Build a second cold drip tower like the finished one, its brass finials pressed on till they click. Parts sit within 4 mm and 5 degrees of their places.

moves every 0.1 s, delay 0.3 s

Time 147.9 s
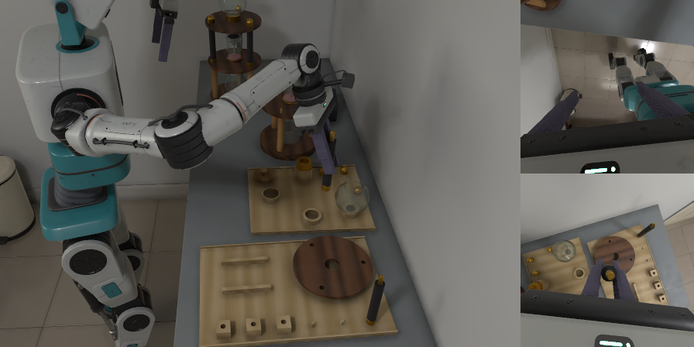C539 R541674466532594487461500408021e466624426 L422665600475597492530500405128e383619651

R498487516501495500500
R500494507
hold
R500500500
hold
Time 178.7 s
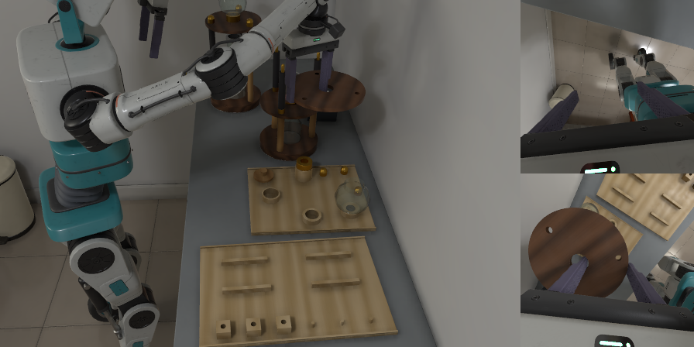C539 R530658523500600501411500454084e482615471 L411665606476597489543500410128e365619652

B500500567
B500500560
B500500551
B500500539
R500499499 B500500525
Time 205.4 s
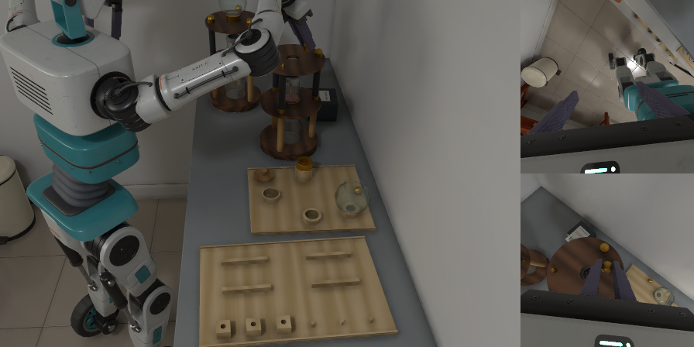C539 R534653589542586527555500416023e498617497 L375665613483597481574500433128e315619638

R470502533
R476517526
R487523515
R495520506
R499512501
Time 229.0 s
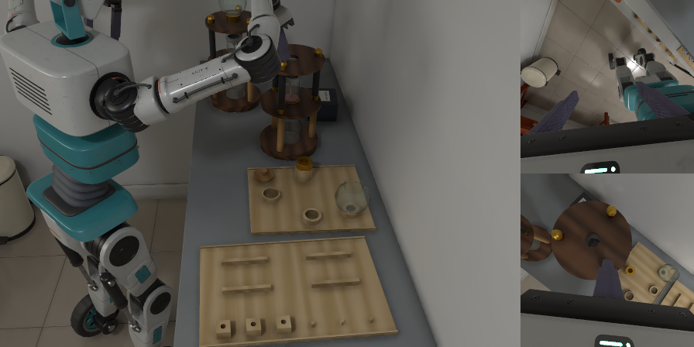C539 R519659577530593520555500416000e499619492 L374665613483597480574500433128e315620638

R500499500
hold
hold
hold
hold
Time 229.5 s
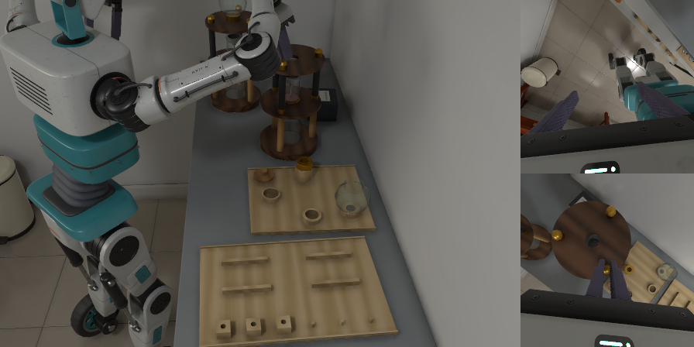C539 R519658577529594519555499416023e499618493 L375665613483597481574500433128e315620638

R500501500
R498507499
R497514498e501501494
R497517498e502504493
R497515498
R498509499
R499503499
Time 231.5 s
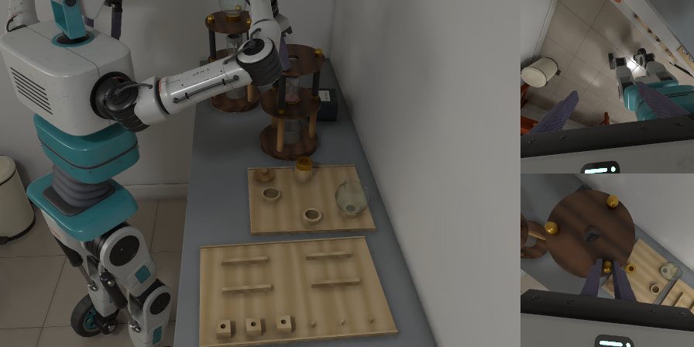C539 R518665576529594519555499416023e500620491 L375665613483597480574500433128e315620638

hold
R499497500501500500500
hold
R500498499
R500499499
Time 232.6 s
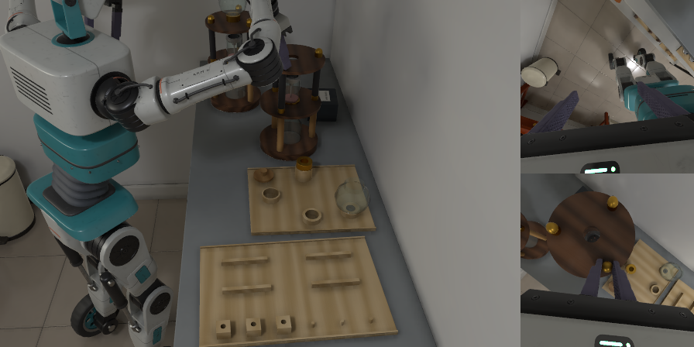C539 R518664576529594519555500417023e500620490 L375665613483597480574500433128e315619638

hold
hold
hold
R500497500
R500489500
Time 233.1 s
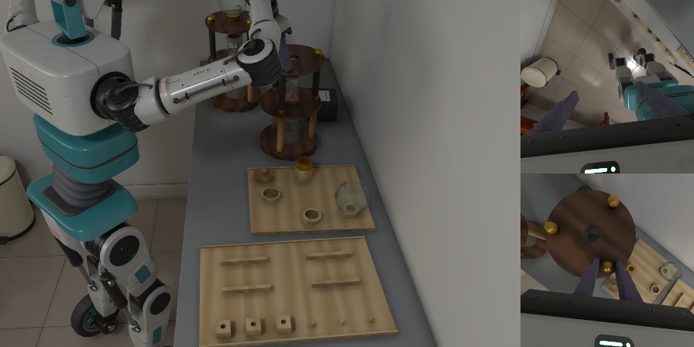C539 R518665576529594519555499416036e500620491 L375665613483597480574500433128e315620638

R501480499
R503471495501501500500
R508471486500503500500
R517483470500508500500
R525497458500511500536
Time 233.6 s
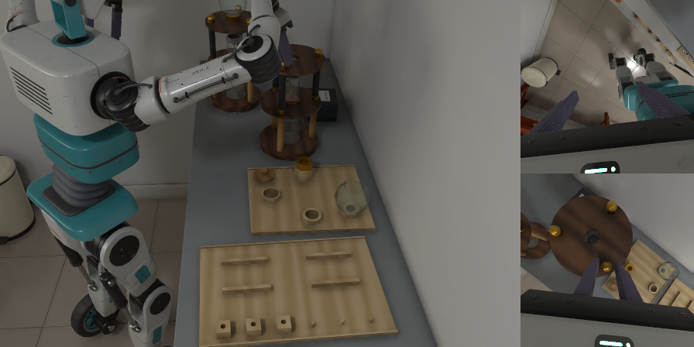C539 R518659576529594519555500416036e499618491 L375665613483597480574500433128e315620638

R528505453500512500500e501508466
R526513456500512501500
R521526464500510500500
R515540474499507500500
R509548486
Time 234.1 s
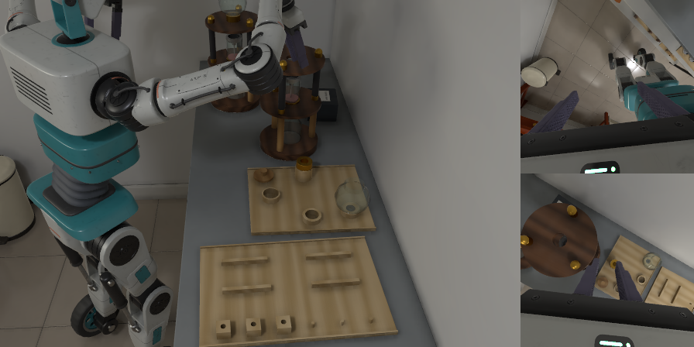C539 R530654556532594514540500408036e499619480 L375665613483597480574500433128e315619638

R503552495
R500553499
R500553500e501514494
R500553500
R500553500
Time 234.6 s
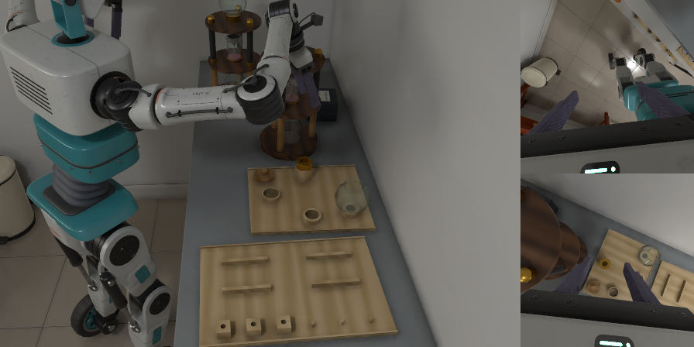C539 R535678547532594511532500405072e500630468 L375665613483597480574500433128e315619638

R500553500
R500552500
R500550500
R499543500
R499531500e501505503
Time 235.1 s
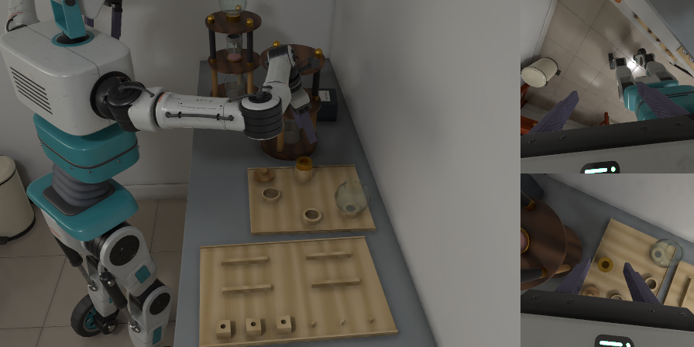C539 R535708547532594511532500405072e501638466 L375665613483597480574500433128e315619638

R500518500
R501507501
hold
hold
R500506499
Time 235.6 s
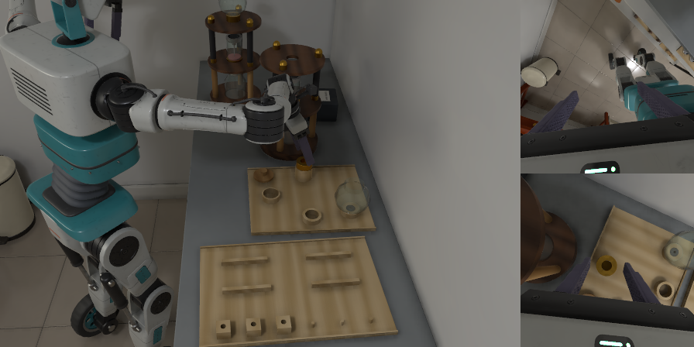C539 R535726547532594511532500405072e502643468 L375665613483597480574500433128e315620638

R500514499500501500500
R500517500
R500515500
R500509499
R500503500
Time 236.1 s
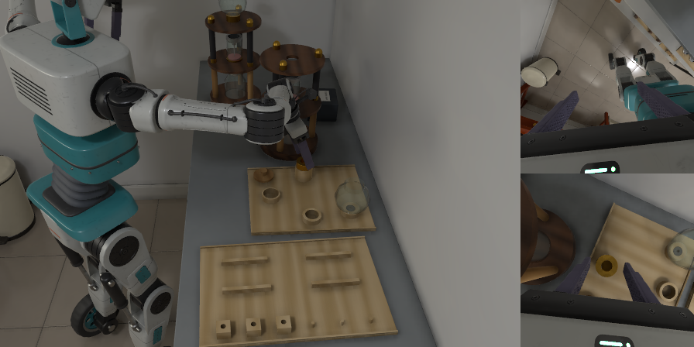C539 R535730547532594511531500405072e502644468 L375665613483597481574500433128e315620638

hold
R500501500500500500470
hold
R500500500
hold
hold
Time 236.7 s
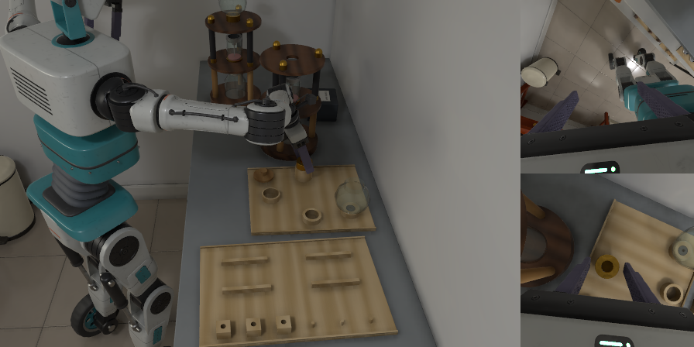C539 R535733547532594511531500405072e502645469 L375665613483597480574500433128e315620638

hold
R500498500
R500491500
R500482500
R499475501
R500469500
R500463500
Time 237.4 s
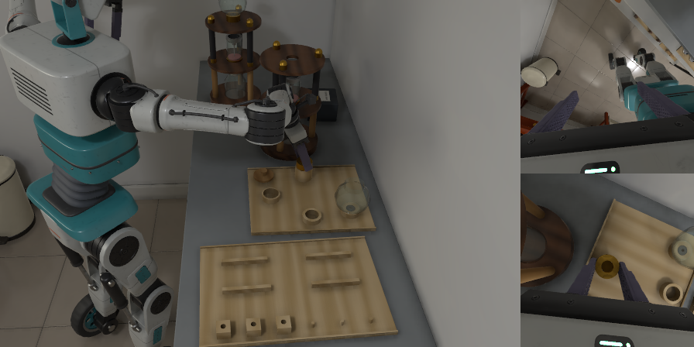C539 R535732547532594510531500405048e502645469 L375665613483597480574500433128e315620638

R500458500
R500452501e498485497
R500447501e498483499
R500445500e498484500
R500445500
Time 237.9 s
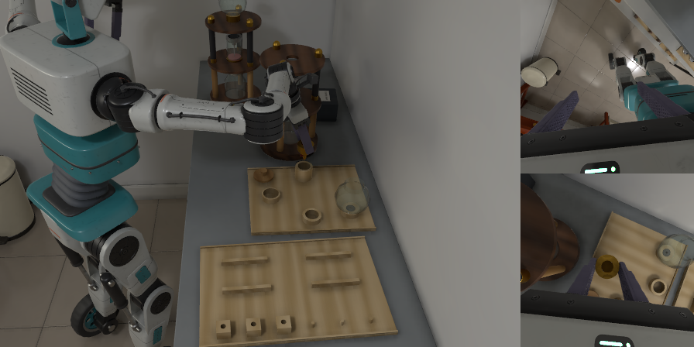C539 R535714547532594511531500405048e501641466 L375665613483597480574500433128e315620638

R500444500
R500444501
R499445503
R499446505e498478514
R498448513e497474520
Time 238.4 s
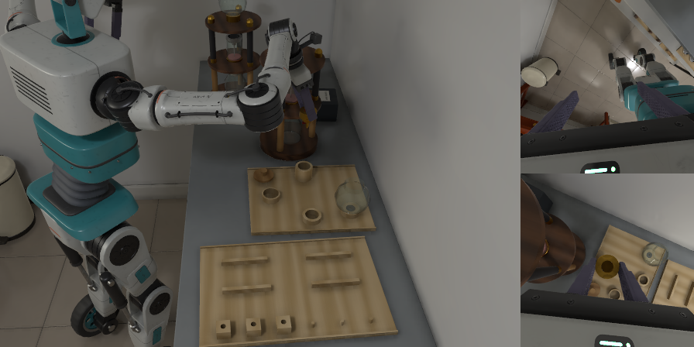C539 R535684547532594511531500405048e500632466 L375665613483597480574500433128e315619638

R496451522500499499500
R493458533500498499500
R492466542500498499500
R491476548500498500500
R490483551
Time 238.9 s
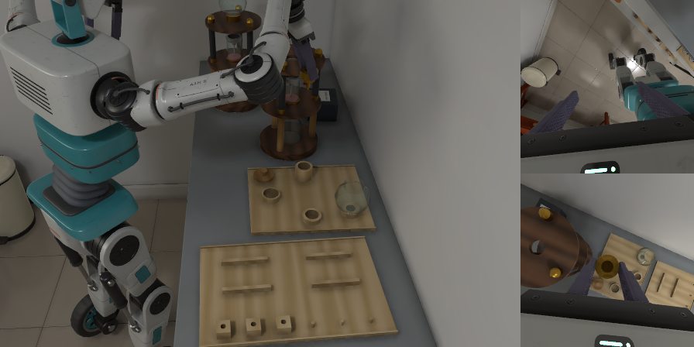C539 R534656552532594511532500405048e499620477 L375665613483597481574500433128e315619638

R490487552501498499500
R490491552501497499500
R491505545
R493520536500499499500
R497523520
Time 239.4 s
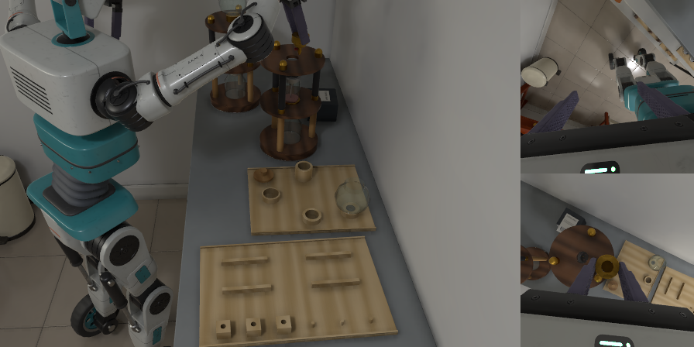C539 R529644575531594511535500406048e494610503 L375665613483597481574500433128e315619638

R499519507
R500510500
R500503499
hold
hold
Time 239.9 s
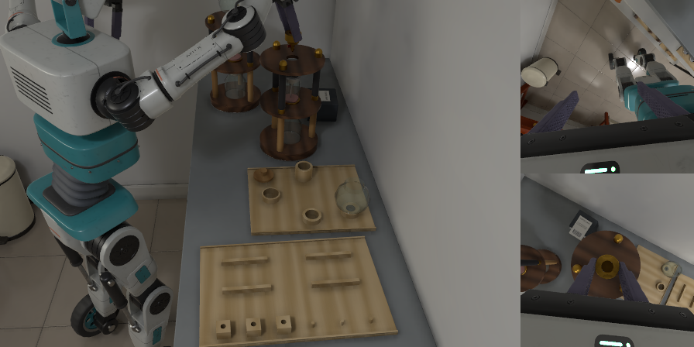C539 R526651594532594512537499407048e491613517 L375665613483597481574500433128e315619638

hold
hold
R499498499
hold
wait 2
R500501500501502500500
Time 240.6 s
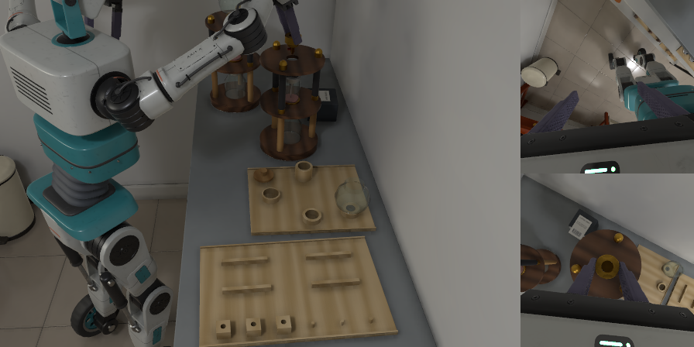C539 R526652594532594512537500407048e491613516 L375665613483597480574500433128e315619638

R500503500501504500500
R501505499500504500500
R500507499
R500508500500501500500
R500509500
R500515500
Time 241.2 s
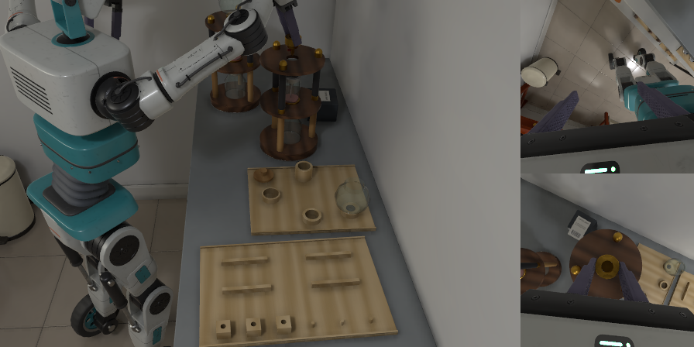C539 R526653594532594512533500406048e492614516 L375665613483597480574500433128e315619638

R499520499
R499518500
R500513500
R500506500
hold
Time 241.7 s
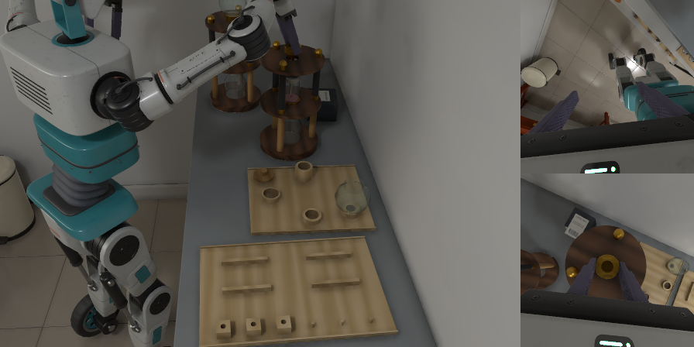C539 R526661594532594511532500405048e494617514 L375665613483597480574500433128e315619638

hold
hold
hold
hold
R500500500
hold
hold
R500501500500500500514
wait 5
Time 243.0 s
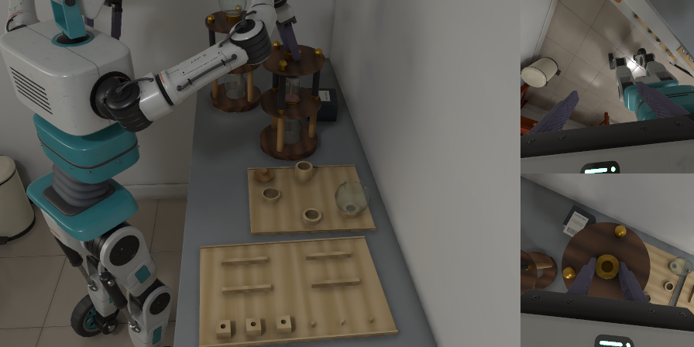C539 R526665594532594511532500405048e495619514 L375665613483597480574500433128e315619638

R500495500
R500487500
R500475500e492486503
R501463498
R505468487500504500500
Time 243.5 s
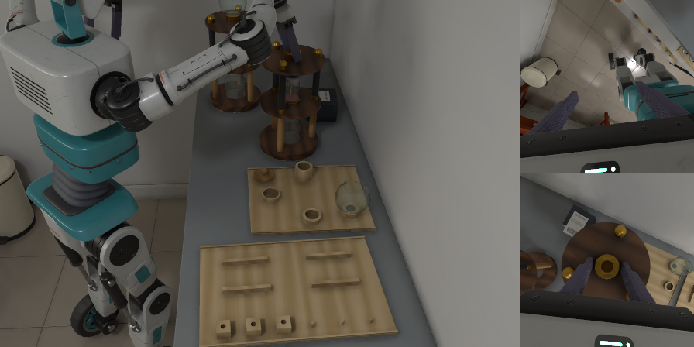C539 R526664594532594511532500405062e495618514 L375665613483597480574500433128e315619638

R512488471500510500500
R521506458500515500516
R523513452500517500500
R522513451500517500500
R522513450499517500500
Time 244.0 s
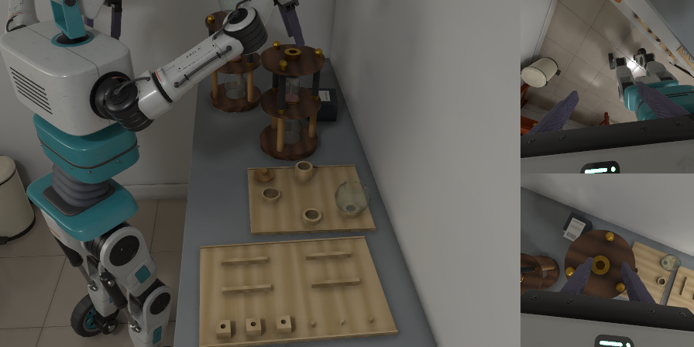C539 R527651590533594510528500404062e492612512 L374665613483597480574500433128e315620638

R523514450499517500500
R523514450500517500500
R522514450500517500500
R522514450499517500500
R521514452499517501500
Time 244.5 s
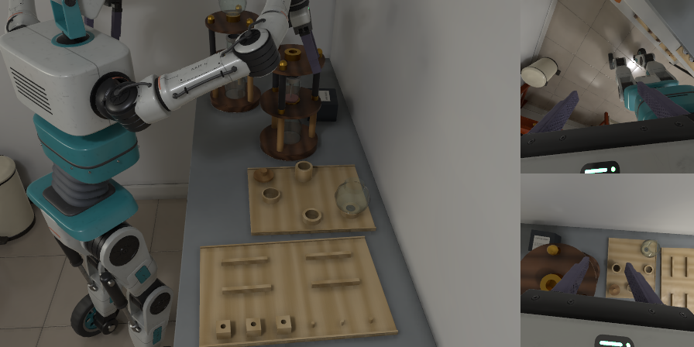C539 R541659561535594498494500400078e499617493 L375665613483597480574500433128e315620638

R520516454500518501500e500508477
R518518458500519500500
R516518463499519499500
R513520468499518500500
R512522472500517500500
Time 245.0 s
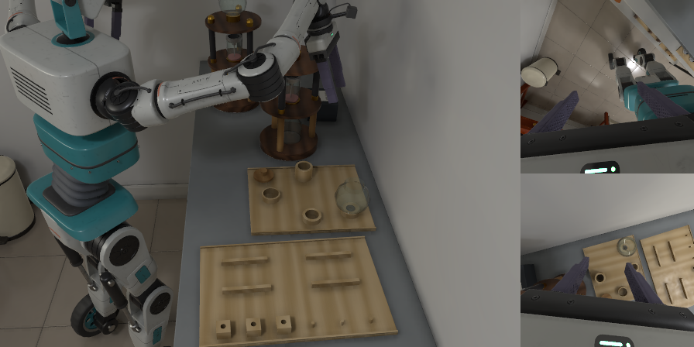C539 R553667534531594487461500408078e500623478 L375665613483597480574500433128e315620638

R512528473500512500500
R513537472500505500500
R512544474
R510548478
R507549485
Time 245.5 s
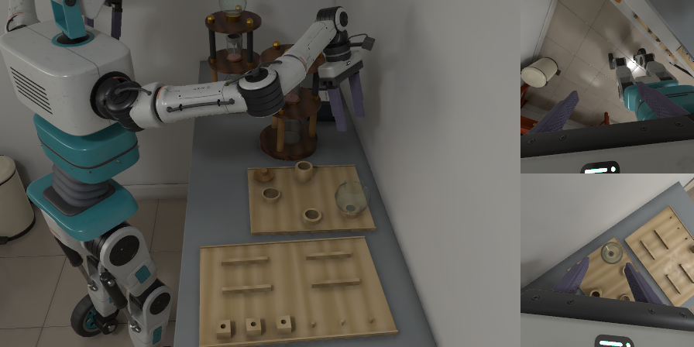C539 R561679516526594478434500424078e501629471 L375665613483597480574500433128e315620638

R505549491
R502542495e501508499
R501530497
R500516500
R500506500
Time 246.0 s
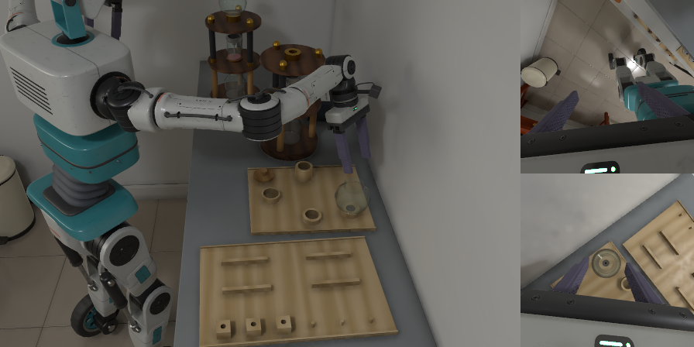C539 R566705506525594477434500425078e500639464 L375665613483597480574500433128e315620638

R500501500
hold
hold
R500505500
R500511500499501500500
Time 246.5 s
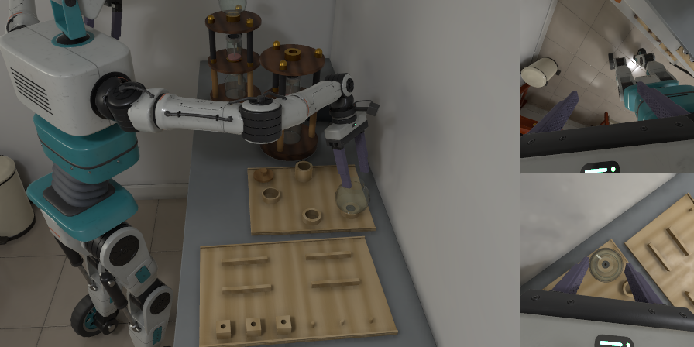C539 R566714505526594478434500425078e500640464 L375665613483597480574500433128e315620638

R500514500
R500512500
R500507500
R500503500
hold
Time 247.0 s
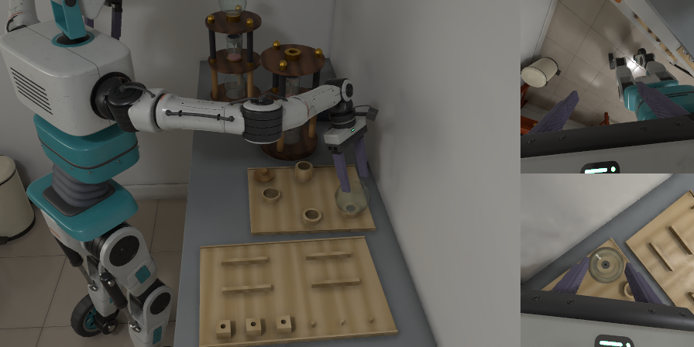C539 R566719505525594476433499425078e501641465 L375665613483597480574500433128e315620638

hold
R500500500500500499470
hold
hold
hold
hold
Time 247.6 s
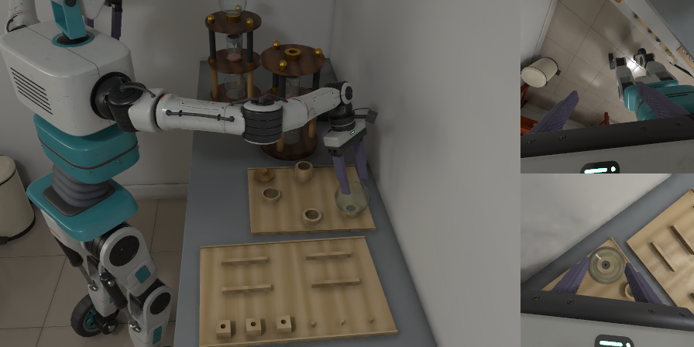C539 R566720505526594477433500425078e501642465 L375665613483597480574500433128e315620638

hold
R500499500
R500493500
R500483500
R500472500
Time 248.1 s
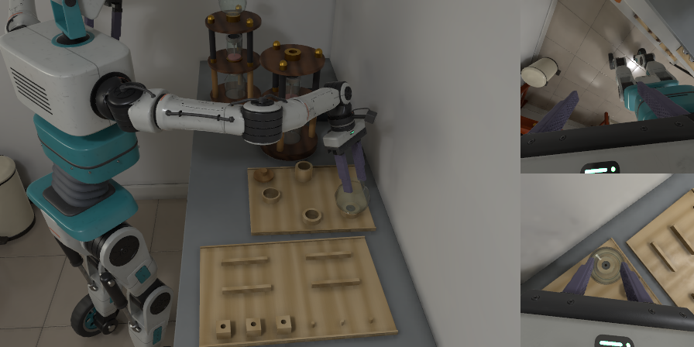C539 R566720505526594477433500425057e501642465 L375665613483597480574500433128e315620638

R500462500
R500455500
R499450500
R499447501
R499447503
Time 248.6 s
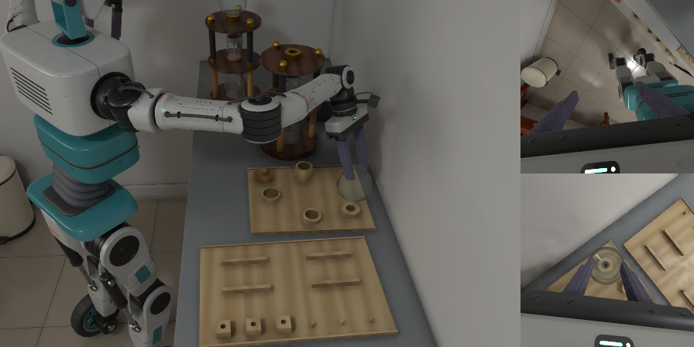C539 R566706505526594477434500425057e500639464 L375665613483597480574500433128e315620638

R497448507e500481511
R495450511500499500500e500478514
R492454517500497500500e500479517
R491460522500495500500e499482517
R490468524500490500500
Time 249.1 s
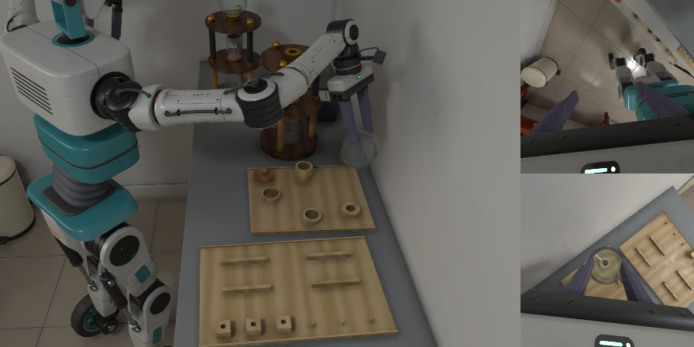C539 R565678507526594477434500425057e500631466 L375665613483597481574500433128e315619638

R490475525499485500500
R488478529500482500500
R486479534500482500500
R483478539500482500500
R482478542500482500500
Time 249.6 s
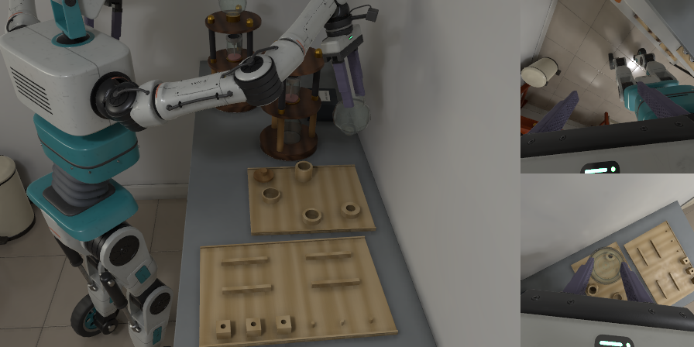C539 R560659520529594482449499414057e499622474 L375665613483597481574500433128e315619638

R481478543501482500500
R481479543501482500500
R481479543500482500500
R481479543500482500500
R481478543500482500500
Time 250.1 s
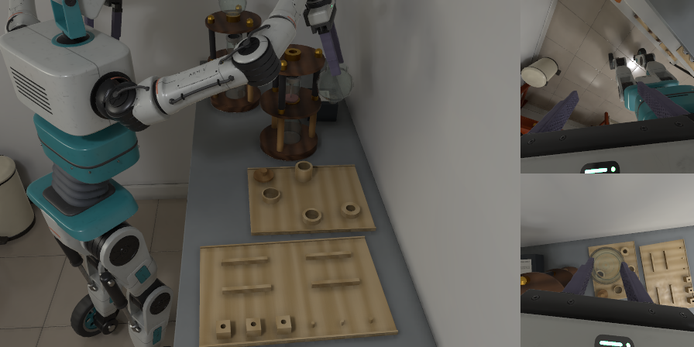C539 R550647542534594493481500402057e498616483 L375665613483597481574500433128e315619638

R481478543500482499500
R480479543501482499500
R480479542501482500500
R481479542500482500500
R481480542500482500500
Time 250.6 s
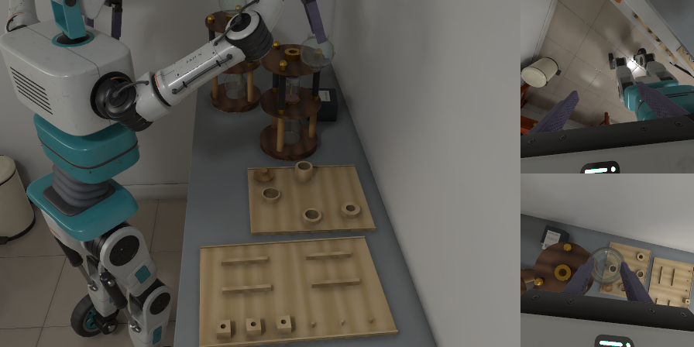C539 R539636565534594505516499401057e494609499 L375665613483597481574500433128e315619638

R484484534500482500500
R488491526501483499500
R490504523501489499500
R490516522500495500500
R492520516500498500500
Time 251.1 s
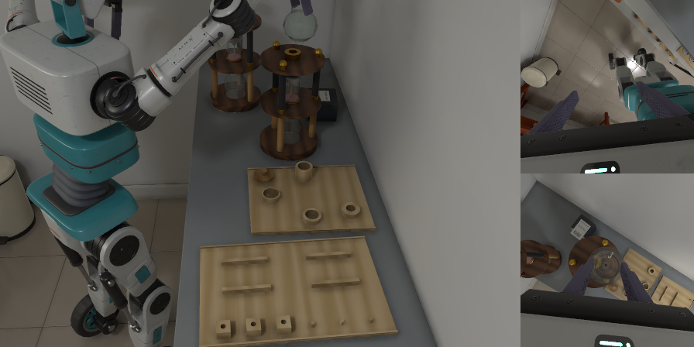C539 R529626586530594516548500412057e485603517 L375665613483597481574500433128e315619638

R497517507
R500509500
hold
hold
hold
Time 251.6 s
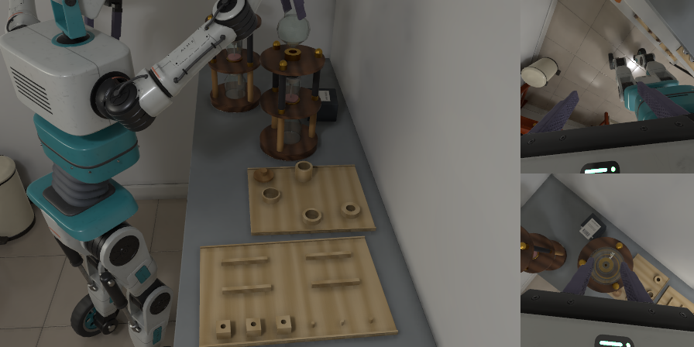C539 R526634595529594519555500417057e485606520 L375665613483597480574500433128e315620638

R500504499e501499496
R501508499
R501509499
R500509500
R500509500
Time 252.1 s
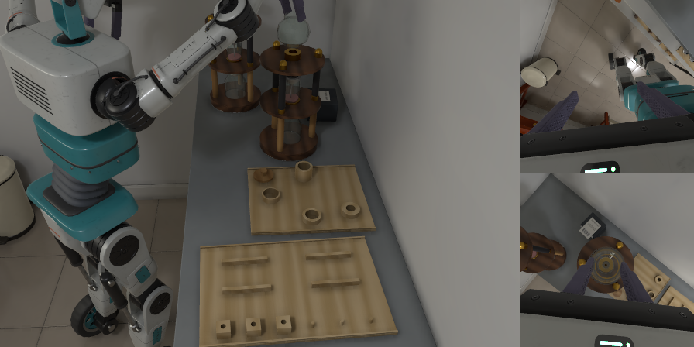C539 R526635594529594519555500416057e486607518 L375665613483597480574500433128e315620638

R500509499
R499506499
hold
R500501500
hold
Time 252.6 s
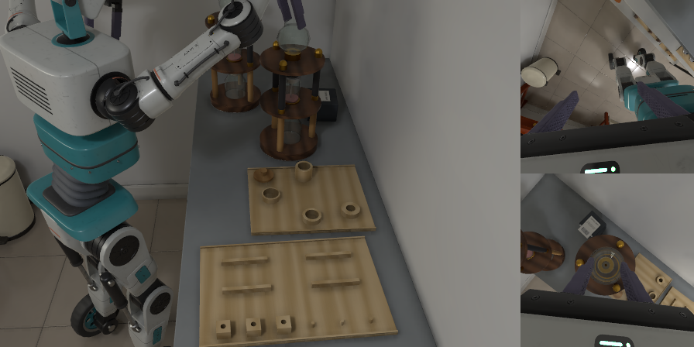C539 R526640594529594519555500416057e489609516 L375665613483597480574500433128e315620638

hold
R500502500499500500511
hold
hold
hold
hold
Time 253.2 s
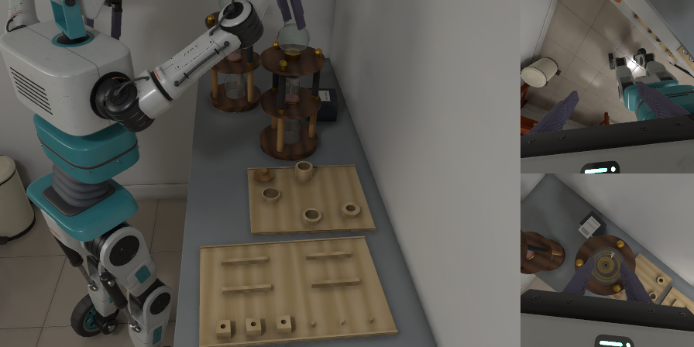C539 R526640594529594519555500416057e489609516 L375665613483597481574500433128e315620638

hold
R500498500
R500491500
R500481500
R499467500
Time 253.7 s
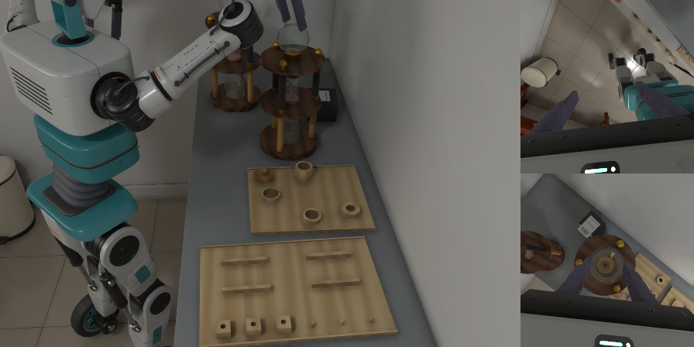C539 R526641594529594518555500416068e489609516 L375665613483597480574500433128e315620638

R498460498500501500500
R493476487500506500500
R489500474500512500475
R487519463500517500500
R484529459500519500500e520503450
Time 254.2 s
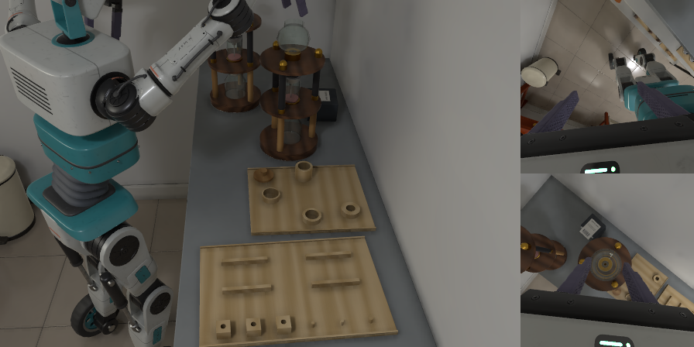C539 R525628594529594519555500416068e482603522 L375665613483597481574500433128e315620638

R481533459500519500500e512498451
R479535458500519501500e508500458
R481537459500519502500e507506464
R483538462499519502500
R484540466499520501500
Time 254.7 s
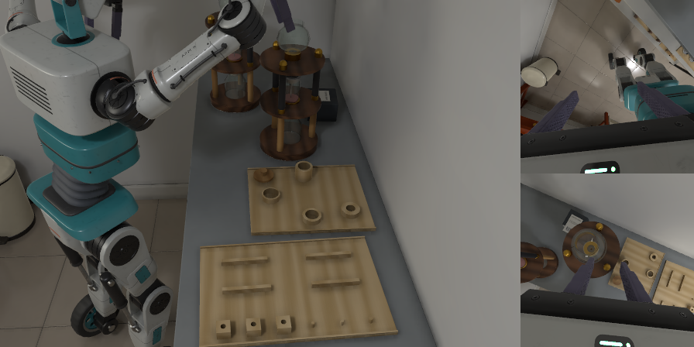C539 R518637575534593510527500404045e490603500 L375665613483597480574500433128e315619638

R485541469499519501500
R487545472500516501500
R489548476500512501500
R491550482499507501500e507516487
R493552487e507517491
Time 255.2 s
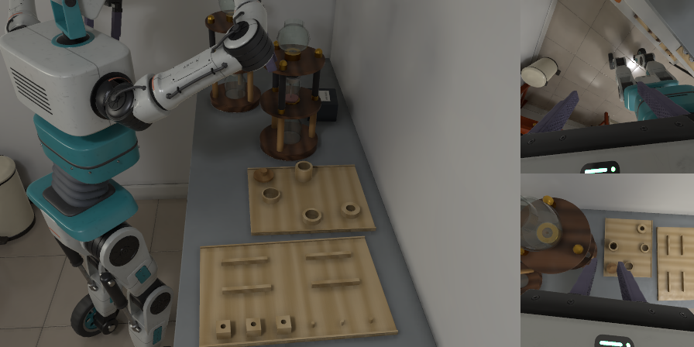C539 R508658555535594497491500400043e494609484 L375665613483597480574500433128e315620638

R496554491500500501500e507519493
R498555494e508523497
R499554498e509525502
R499555500e508523506
R500555500e506519509
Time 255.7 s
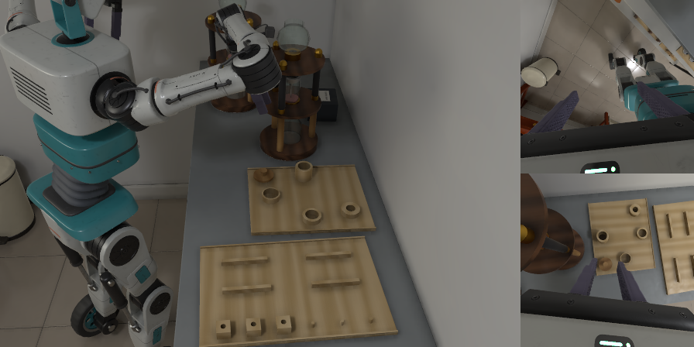C539 R504686546534594493480500402043e499619478 L375665613483597480574500433128e315620638

R500554500
R500552500
R500548500
R500536500
R500524500
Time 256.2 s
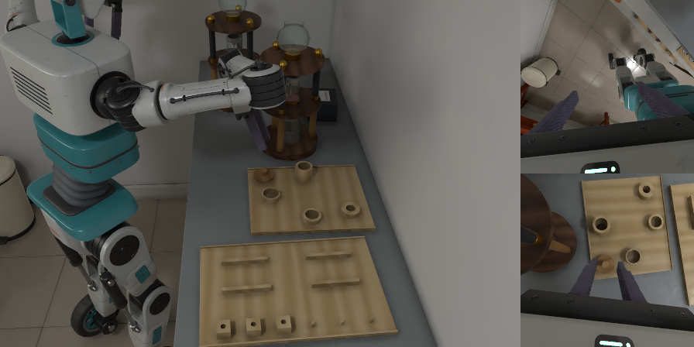C539 R504716545533594493480500402043e503631482 L375665613483597481574500433128e315619638

R500511500
hold
hold
hold
hold
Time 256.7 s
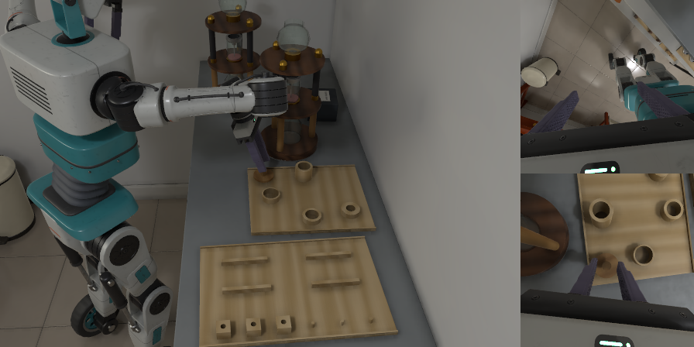C539 R504734545533594493480500402043e504638486 L375665613483597480574500433128e315619638

R500507500
R500513500
R500515500
R500513500
R500508500500500499500
R500504500
